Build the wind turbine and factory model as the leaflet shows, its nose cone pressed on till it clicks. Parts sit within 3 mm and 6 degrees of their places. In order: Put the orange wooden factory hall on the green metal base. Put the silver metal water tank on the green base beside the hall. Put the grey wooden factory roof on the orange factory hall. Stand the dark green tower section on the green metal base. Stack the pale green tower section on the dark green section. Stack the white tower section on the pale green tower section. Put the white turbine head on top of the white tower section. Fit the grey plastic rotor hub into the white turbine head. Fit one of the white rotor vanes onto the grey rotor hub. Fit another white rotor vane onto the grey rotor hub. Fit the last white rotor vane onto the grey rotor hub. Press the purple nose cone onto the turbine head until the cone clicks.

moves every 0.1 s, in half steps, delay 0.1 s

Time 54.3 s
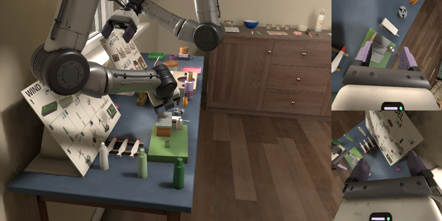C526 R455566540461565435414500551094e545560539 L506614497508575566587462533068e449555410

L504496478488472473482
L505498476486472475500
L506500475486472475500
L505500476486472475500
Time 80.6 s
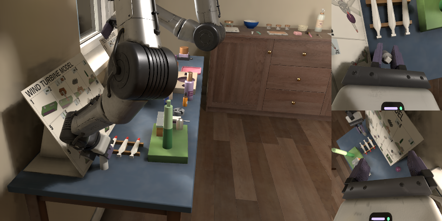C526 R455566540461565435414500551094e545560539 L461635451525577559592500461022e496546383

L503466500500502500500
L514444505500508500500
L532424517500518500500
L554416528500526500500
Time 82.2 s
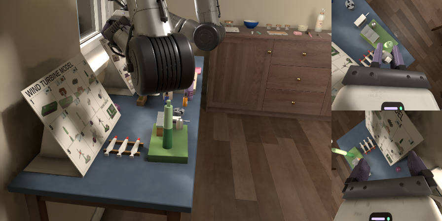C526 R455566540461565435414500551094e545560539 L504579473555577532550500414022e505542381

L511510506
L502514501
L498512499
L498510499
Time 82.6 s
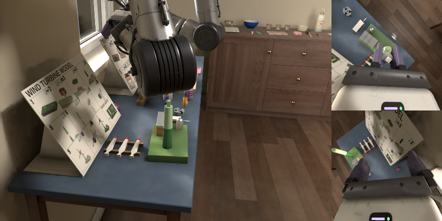C526 R455566540461565435414500551094e545560539 L506581474556576531548500412022e505543382

L500506500
hold
hold
L500500500
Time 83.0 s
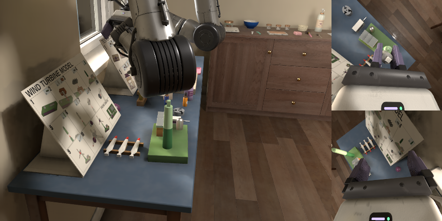C526 R455566540461565435414500551094e545560539 L506582474556577531548500412022e505543382

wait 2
L515502496
L528506493500502500500
L532510491
L523514492
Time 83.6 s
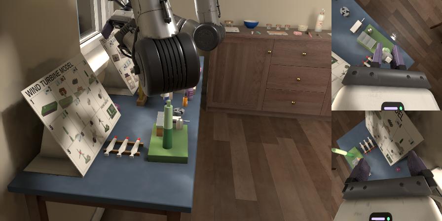C526 R455566540461565435414500551094e545560539 L510583473557577531547500412022e507541381

L514512495
L507508498
L500506500
L500508500
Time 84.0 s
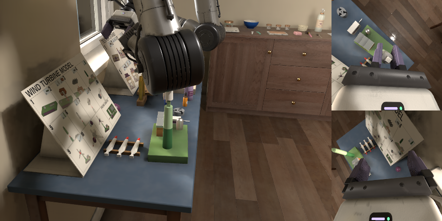C526 R455566540461565435414500551094e545560539 L512585472557577531547500412022e508540380

L500508500
L500506500
L500510500
L500514500
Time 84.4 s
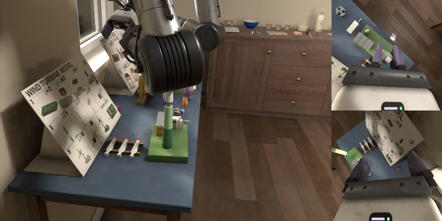C526 R455566540461565435414500551094e545560539 L512587472557577531547501412022e508540380

L500516500
L500514500
L500514500
L500514500
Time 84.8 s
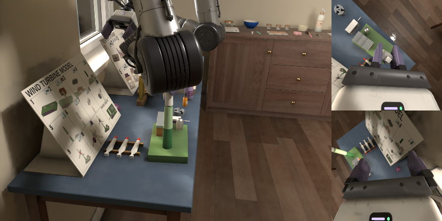C526 R455566540461565435414500551094e545560539 L512590472557576531547500412022e508541381

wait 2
L500502500
hold
L500502500500500500516
hold
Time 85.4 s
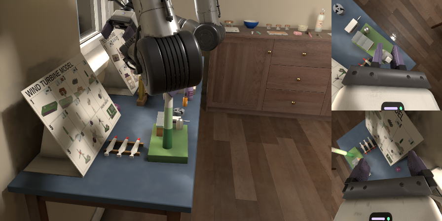C526 R455566540461565435414500551094e545560539 L512591473557577531547501412022e508541381

L500500500
hold
hold
hold
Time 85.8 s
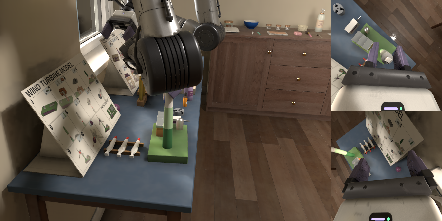C526 R455566540461565435414500551094e545560539 L512591473557577531547501412038e508541381

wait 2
L488482493
L472466487500498500500
L447452481500492500500
L426450479500486500500
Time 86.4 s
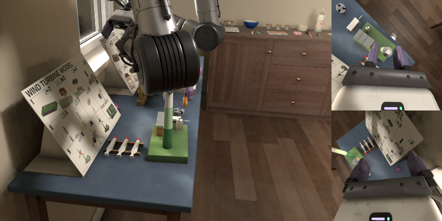C526 R455566540461565435414500551094e545560539 L506585470556577532549501413038e505540378

L405462484500478500500
L394476488498474499500
L389484492498472499500
L386486495500472500500
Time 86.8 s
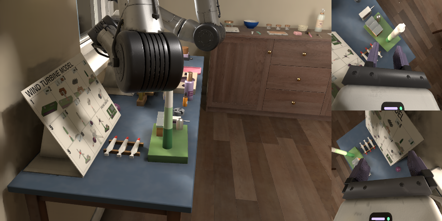C526 R455566540461565435414500551094e545560539 L485578467550577541563500423038e496539374

L386488495500472500500
L386486492500470500500
L386486492500470500500
L389486492500472500500
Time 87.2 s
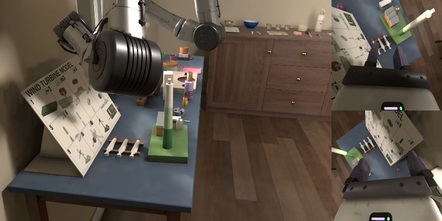C526 R455566540461565435414500551094e545560539 L461575466540576550578500438038e487541374

L390488493499472502500
L396492492499474502500
L422506494500478500500
L450518497500484500500
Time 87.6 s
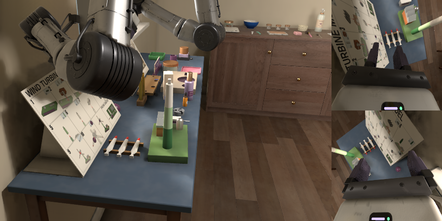C526 R455566540461565435414500552094e545560539 L440574464531577556588499453038e479543376

L477516500
hold
L500502500
hold
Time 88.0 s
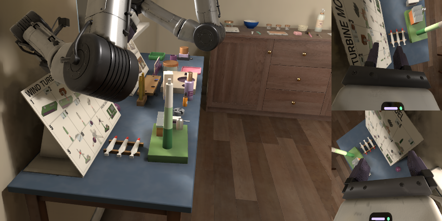C526 R455566540461565435414500551094e545560539 L437576464529577557590500456038e479543377

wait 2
B500498505
B501493518
B504486537
B505479553
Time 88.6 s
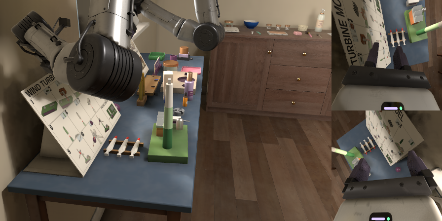C526 R454566540463565433413501549094e542560544 L439576464527577558591500459038e485543379

B505475562
B504476562
B503479554
B501485538
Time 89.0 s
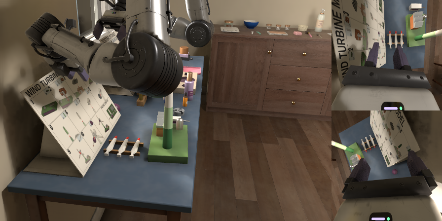C526 R446566540475565428406500533094e533560558 L445576462516577562597500475038e505543386

B500492519
hold
hold
hold
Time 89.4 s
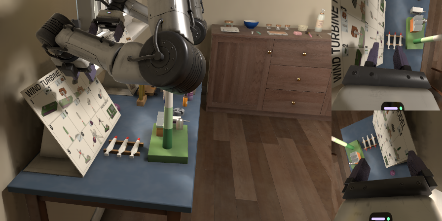C526 R445566539479565427404500528094e532560561 L447576461513577563598500480038e509543388

hold
hold
R511508496500492500460e511496526
R525520494502484501460e520492550
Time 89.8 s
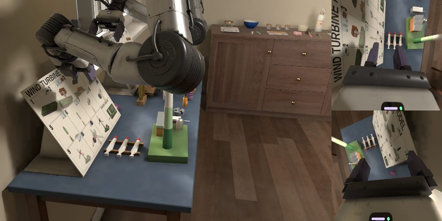C526 R445566539480565427404500526094e532560562 L447576461513577563598500480038e509543387

R542532491503474502460e528490553
R551540488503468502500
R556544485502464501462
R558546486502462501500
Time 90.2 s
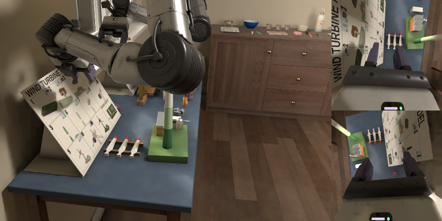C526 R455574536495566425400499505066e538558571 L447576461513577563598500480038e509544387

R558546486503462502500
R558546486503462502500
R557546487503462502500
R555546486503462502500
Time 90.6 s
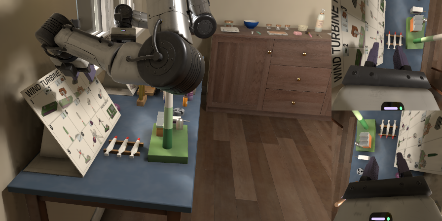C526 R467584533514568428403497478046e542555578 L447576461513577563598500480038e509544387

R557546487504462501500
R557546487504462501500
R556546489503462502500
R556546489503462502500
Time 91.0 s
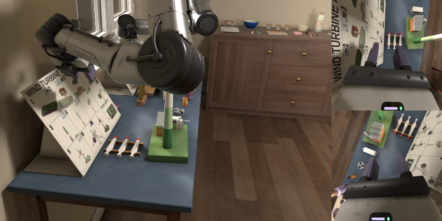C526 R479594531532570436412496452046e543554582 L447576461513577563598500480038e509544387

R556546489503462502500
R556544489503462502500
R556544489503462502500
R556546489503464502500
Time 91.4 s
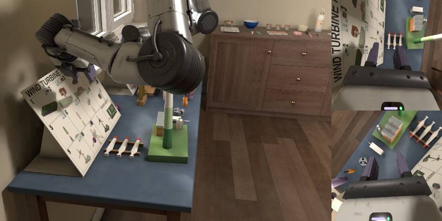C526 R491603528547572449429496430046e542553586 L447576461513577563598500480038e509544387

R556546489503462502500
R554546491505462504500
R553544489505462504500
R553544489503464502500
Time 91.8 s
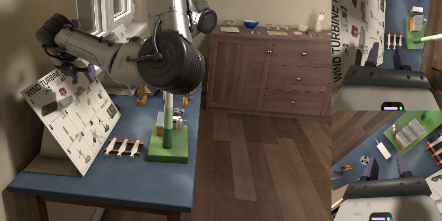C526 R502613526557574465451497413046e540554586 L447576461513577563598500480038e509544387

R553546489503464502500
R553546489503462502500
R549546491503462502500
R543546492503464502500
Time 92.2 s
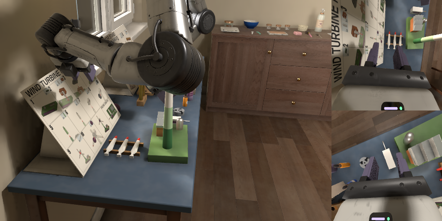C526 R513623524563576483476499403046e538555584 L447576461513577563598500480038e509544387

R528542496503472502500
R514532498502480501500
R504518501
hold
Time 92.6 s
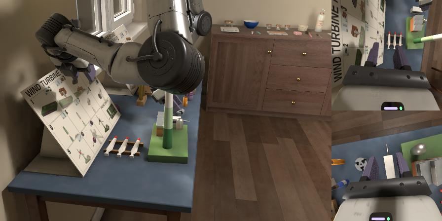C526 R517629523564577494491500400046e535557582 L447576461513577563598500480038e509544387

R500500500500500500500
R500500500
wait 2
R500516500
R500532500
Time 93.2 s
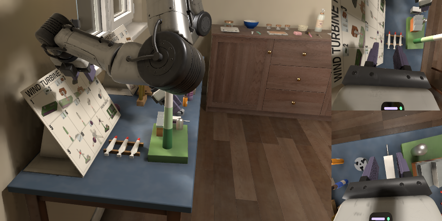C526 R517630524564577494491500400046e535557581 L447576461513577563598500480038e509544387

R500546500
R500552500
R498548499
R498536499502500501500
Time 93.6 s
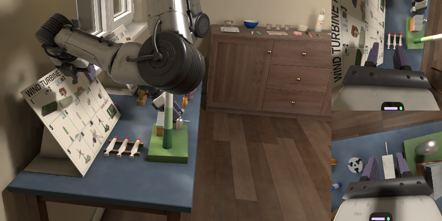C526 R518640524564576494491500400046e531559577 L447576461513577563598500480038e509544387

R500520500
hold
hold
hold
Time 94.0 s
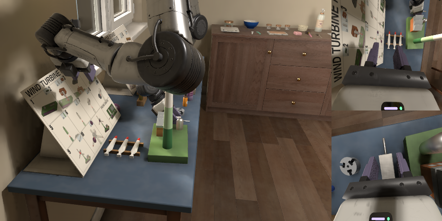C526 R517643523564577495491501400046e530559576 L447576461513577563598500480038e509544387

R500500500500500500470
hold
hold
hold
hold
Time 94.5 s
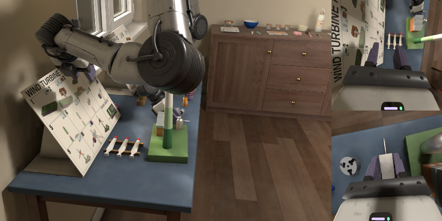C526 R517643523564577495491500400028e530559576 L447576461513577563598500480038e509544387

hold
R500488500500500500490
R498466499500500500490
R482444494
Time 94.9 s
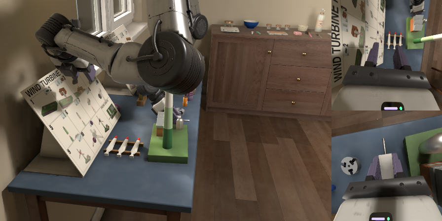C526 R517640523564577495491501400028e532559577 L447576461513577563598500480038e509544387

R457430488
R433424480500498500500
R422424474
R422424467
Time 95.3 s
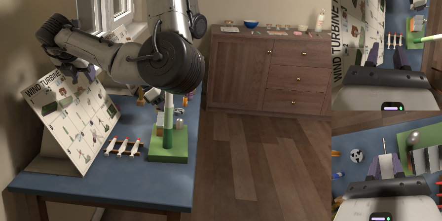C526 R506625520563577495492500400027e528560578 L447576461513577563598500480038e509544387

R426420462500498497500
R437414458e439510485
R452410454500498500500e423508500
R467408453e419506505
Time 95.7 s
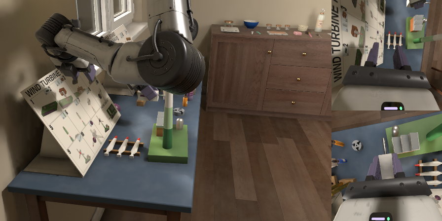C526 R492608511564577496493500400027e516562575 L447576461513577563598500480038e509543387

R485406446500498500500e425504497
R505404444500498497500e431500489
R521406441500498497500e435498484
R537412443e442498477
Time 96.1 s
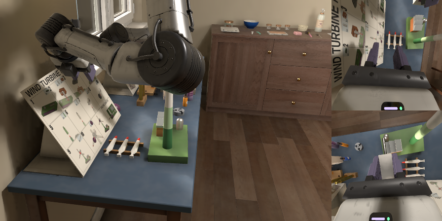C526 R492588500564577497494501400027e502562573 L447576461513577563598500480038e509543387

R550416443e452500467
R559422444498498499500e457500461
R565428446e452496457
R559448454e453492463
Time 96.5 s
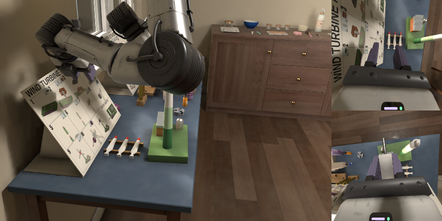C526 R504572489564577498496500400027e492562565 L447576461513577563598500480038e509544387

R548478466e463492473
R531502478e472494487
R514512491e477494498
R501512498500500500500e479494504
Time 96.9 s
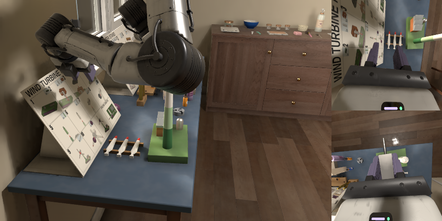C526 R511570484564577498496500400027e485560562 L447576461513577563598500480038e509544387

R497512500e481494506
R498510499e479494504
R500508500e479494504
Re483496502
